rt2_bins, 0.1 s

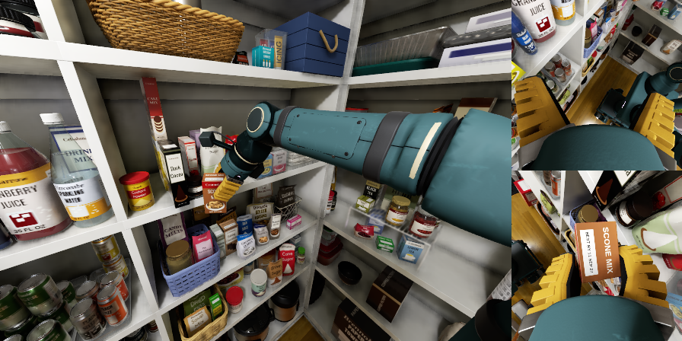R 449 -197 464, 56 31 -77, 81 -40 43, 43. L 393 276 534, 31 -70 -64, -90 -44 5, 87. Camera 86 -52 658, 76 -52 -38, -57 -82 0

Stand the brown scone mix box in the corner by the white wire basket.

0 126 112 117 131 130 118 153 128 128 128 128 128 128 1
